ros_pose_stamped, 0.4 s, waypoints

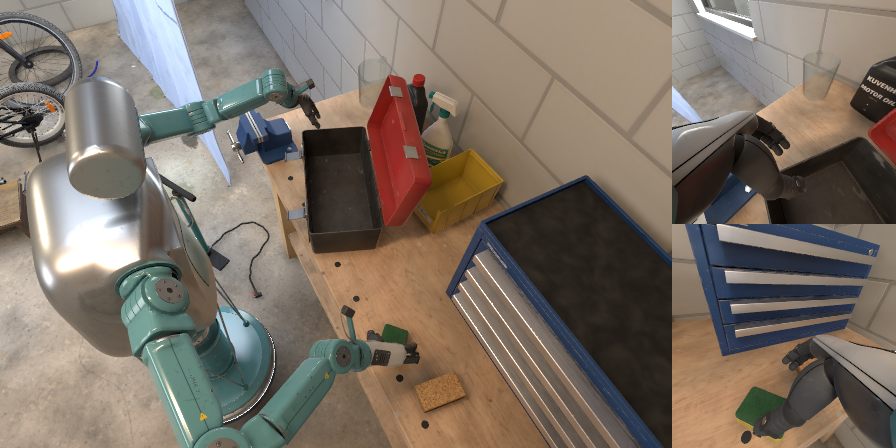R 481 -428 1003, 41 40 -82, 70 -72 0, 87, tips 15 -4 124, 21 98 125, 4 98 125. L 609 284 1042, 38 -42 -82, -33 -89 31, 45, tips 15 -17 124, 21 -77 125, 4 -77 125. Camera 215 -677 2027, 24 49 -84, 90 -43 0
right_pose: {position: {x: 0.4814, y: -0.4281, z: 1.0029}, orientation: {x: -0.883, y: -0.359, z: -0.280, w: 0.114}}
right_gripper: {position: 0.0873}
right_thumb: {thumb_x: 0.0151, thumb_y: -0.0043, thumb_z: 0.1240}
right_index: {index_x: 0.0211, index_y: 0.0983, index_z: 0.1254}
right_middle: {middle_x: 0.0041, middle_y: 0.0979, middle_z: 0.1253}
left_pose: {position: {x: 0.6087, y: 0.2838, z: 1.0419}, orientation: {x: 0.946, y: -0.128, z: 0.226, w: 0.193}}
left_gripper: {position: 0.0452}
left_thumb: {thumb_x: 0.0154, thumb_y: -0.0168, thumb_z: 0.1240}
left_index: {index_x: 0.0211, index_y: -0.0770, index_z: 0.1252}
left_middle: {middle_x: 0.0042, middle_y: -0.0770, middle_z: 0.1252}

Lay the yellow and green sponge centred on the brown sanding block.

right_pose: {position: {x: 0.4817, y: -0.4289, z: 0.9910}, orientation: {x: -0.883, y: -0.358, z: -0.281, w: 0.112}}
right_gripper: {position: 0.0877}
right_thumb: {thumb_x: 0.0153, thumb_y: -0.0045, thumb_z: 0.1240}
right_index: {index_x: 0.0211, index_y: 0.0979, index_z: 0.1249}
left_pose: {position: {x: 0.6087, y: 0.2839, z: 1.0423}, orientation: {x: 0.946, y: -0.128, z: 0.226, w: 0.194}}
left_gripper: {position: 0.0454}
left_thumb: {thumb_x: 0.0148, thumb_y: -0.0166, thumb_z: 0.1238}
left_index: {index_x: 0.0211, index_y: -0.0772, index_z: 0.1252}
left_middle: {middle_x: 0.0042, middle_y: -0.0773, middle_z: 0.1254}
